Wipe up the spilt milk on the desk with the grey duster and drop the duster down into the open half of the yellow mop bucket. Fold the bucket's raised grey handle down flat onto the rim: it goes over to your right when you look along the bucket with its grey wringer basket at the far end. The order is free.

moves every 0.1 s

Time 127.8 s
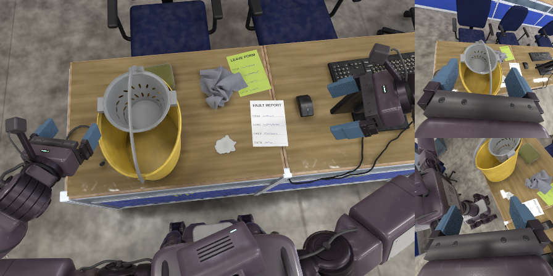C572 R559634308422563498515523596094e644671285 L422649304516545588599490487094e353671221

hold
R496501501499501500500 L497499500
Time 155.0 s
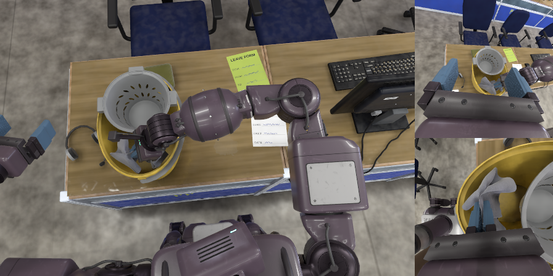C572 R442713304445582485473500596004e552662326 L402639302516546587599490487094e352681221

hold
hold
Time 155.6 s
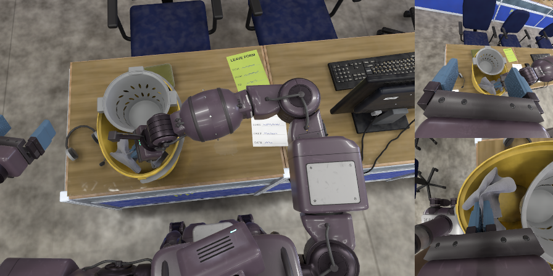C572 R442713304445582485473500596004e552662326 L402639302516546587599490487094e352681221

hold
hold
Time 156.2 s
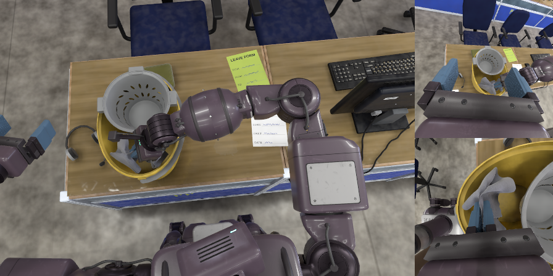C572 R442713304445582485473500596004e552662326 L402639302516546587599490487094e352681221

hold
hold
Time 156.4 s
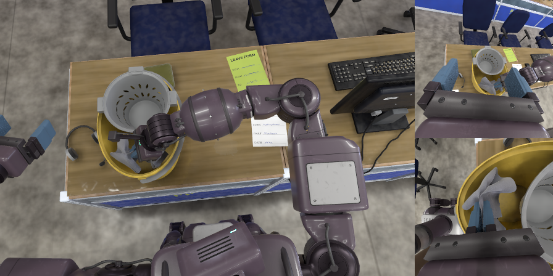C572 R442713304445582485473500596004e552662326 L402639302516546587599490487094e352681221

hold
hold
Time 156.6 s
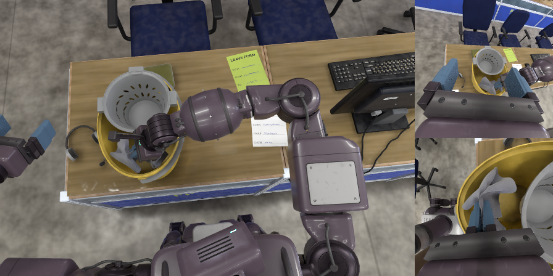C572 R442713304445582485473500596004e552662326 L402639302516546587599490487094e352681221

R500500500500500500540
R500500500500500500540
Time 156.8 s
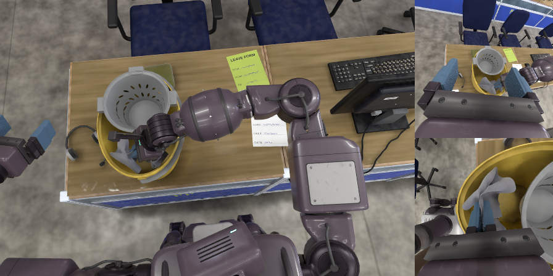C572 R442713304445582485473500596004e552662326 L402639302516546587599490487094e352681221

R500500500500499500540
R500500500500499500540
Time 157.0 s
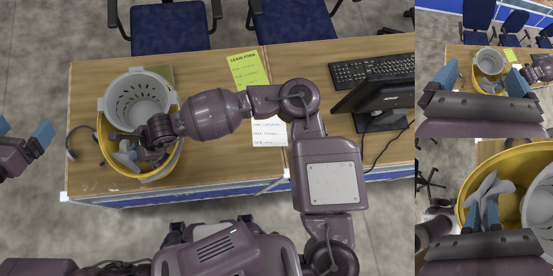C572 R442713304446582484473500596023e552662326 L402639302516546587599490487094e352681221

R500500500500500500540
R500500500500500500540
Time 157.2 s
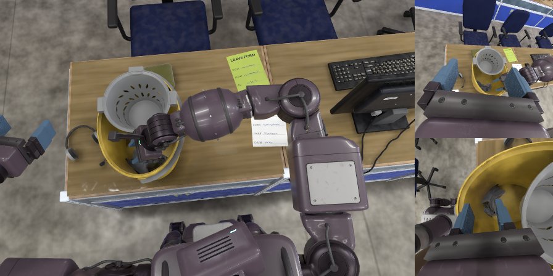C572 R442713304446582484473500596044e552662326 L402639302516546587599490487094e352681221

R500500500500500500540
R500500500500500500540
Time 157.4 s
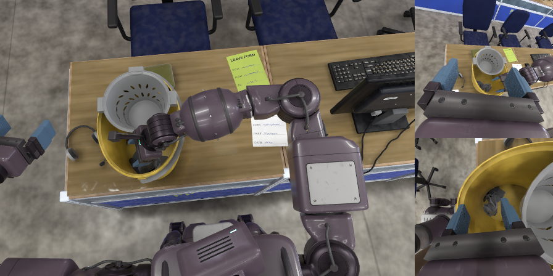C572 R442713304446582484473500596070e552662326 L402639302516546587599490487094e352681221

R500500500500500500531
hold
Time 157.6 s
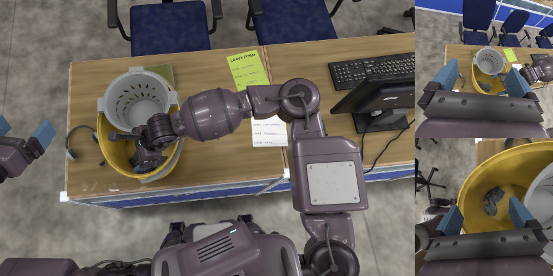C572 R442713304446582484473500596094e552662326 L402639302516546587599490487094e352681221

hold
hold
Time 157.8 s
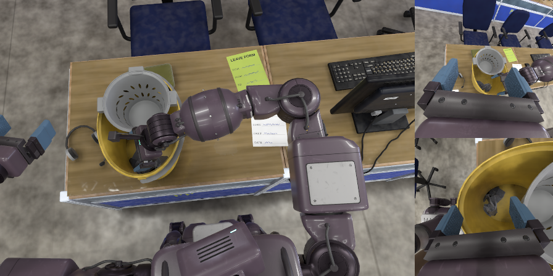C572 R442713304446582484473500596094e552662326 L402639302516546587599490487094e352681221

R500499500
R502495500
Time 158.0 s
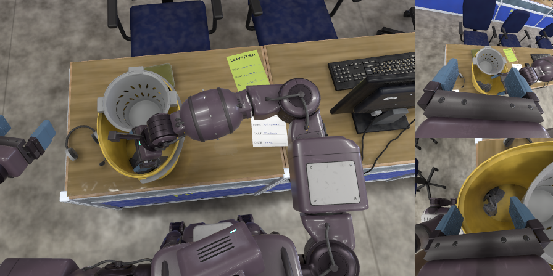C572 R442713304446582484473500596094e552662326 L402639302516546587599490487094e352681221

R505488501
R510478503
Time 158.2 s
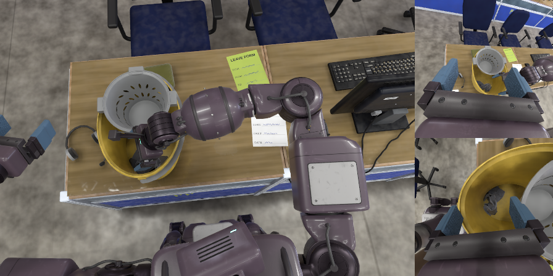C572 R443710304446582484473500596094e553661326 L402639302516546587599490487094e352681221

R514468504
R519462506
